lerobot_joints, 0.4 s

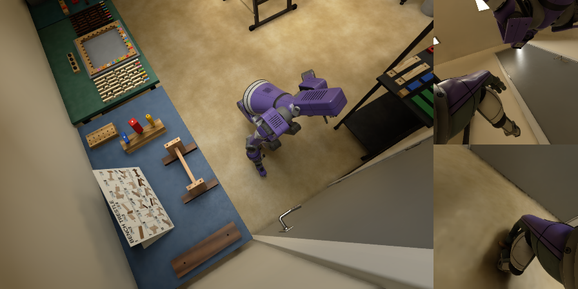R joints 33 17 -39 41 79 23 -32, 272 -237 1, -3 0 -100, 99 -14 -3, 9, tips 18 30 106, 18 64 108, 6 44 74, -10 40 67. L joints -3 41 4 90 17 91 19, 336 323 485, 87 -48 0, 3 4 -100, 87, tips 15 4 124, 21 -98 125, 4 -98 125, -12 -98 122. Torso joints 16. Base. Camera 496 -796 2111, -32 18 -93, 62 78 -6
{"right_j1.pos": 33.5, "right_j2.pos": 17.3, "right_j3.pos": -38.9, "right_j4.pos": 41.0, "right_j5.pos": 79.1, "right_j6.pos": 23.0, "right_j7.pos": -32.2, "right_grip.pos": 9, "right_thumb_x.pos": 17.6, "right_thumb_y.pos": 29.9, "right_thumb_z.pos": 106.1, "right_index_x.pos": 17.8, "right_index_y.pos": 64.1, "right_index_z.pos": 107.6, "right_middle_x.pos": 6.3, "right_middle_y.pos": 43.9, "right_middle_z.pos": 74.0, "right_ring_x.pos": -9.9, "right_ring_y.pos": 40.1, "right_ring_z.pos": 66.6, "left_j1.pos": -2.6, "left_j2.pos": 41.4, "left_j3.pos": 3.7, "left_j4.pos": 89.6, "left_j5.pos": 17.2, "left_j6.pos": 90.9, "left_j7.pos": 19.3, "left_grip.pos": 91, "left_thumb_x.pos": 15.0, "left_thumb_y.pos": 4.2, "left_thumb_z.pos": 124.4, "left_index_x.pos": 20.7, "left_index_y.pos": -97.5, "left_index_z.pos": 125.0, "left_middle_x.pos": 3.9, "left_middle_y.pos": -98.3, "left_middle_z.pos": 125.3, "left_ring_x.pos": -12.1, "left_ring_y.pos": -98.5, "left_ring_z.pos": 121.8, "t1.pos": 15.6, "forward.pos": 0.0, "left.pos": 0.0, "turn_left.pos": 0.0}

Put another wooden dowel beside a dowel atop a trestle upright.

{"right_j1.pos": 35.3, "right_j2.pos": 16.5, "right_j3.pos": -41.1, "right_j4.pos": 37.3, "right_j5.pos": 77.1, "right_j6.pos": 24.0, "right_j7.pos": -28.1, "right_grip.pos": 9, "right_thumb_x.pos": 17.6, "right_thumb_y.pos": 29.9, "right_thumb_z.pos": 106.1, "right_index_x.pos": 17.7, "right_index_y.pos": 64.3, "right_index_z.pos": 107.7, "right_middle_x.pos": 6.2, "right_middle_y.pos": 44.3, "right_middle_z.pos": 74.2, "right_ring_x.pos": -9.9, "right_ring_y.pos": 39.4, "right_ring_z.pos": 66.2, "left_j1.pos": -2.6, "left_j2.pos": 41.4, "left_j3.pos": 3.7, "left_j4.pos": 89.6, "left_j5.pos": 17.2, "left_j6.pos": 91.0, "left_j7.pos": 19.3, "left_grip.pos": 91, "left_thumb_x.pos": 15.1, "left_thumb_y.pos": 4.7, "left_thumb_z.pos": 124.5, "left_index_x.pos": 20.8, "left_index_y.pos": -97.5, "left_index_z.pos": 125.0, "left_middle_x.pos": 3.9, "left_middle_y.pos": -98.7, "left_middle_z.pos": 125.3, "left_ring_x.pos": -12.1, "left_ring_y.pos": -98.3, "left_ring_z.pos": 121.8, "t1.pos": 15.6, "forward.pos": 0.0, "left.pos": -0.1, "turn_left.pos": 0.0}
